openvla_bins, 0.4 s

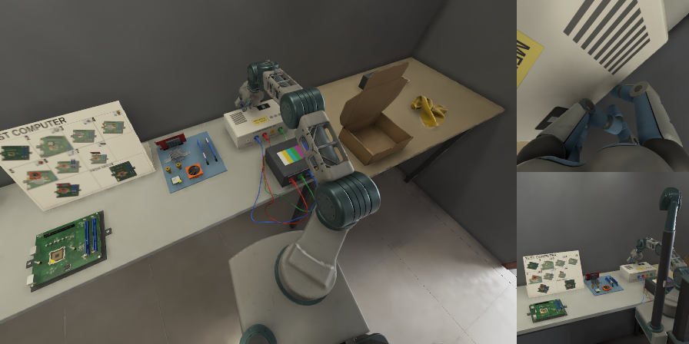R -52 -331 992, -21 13 97, -38 -92 4, 0, tips 0 26 123, 30 0 159, 0 26 162, -32 0 158. Base. Camera 731, 0 -56 -83

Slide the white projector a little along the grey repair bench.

134 141 120 120 130 125 0 128 128 128 129 128 126 128 128 128 129 128 127 128 128 128
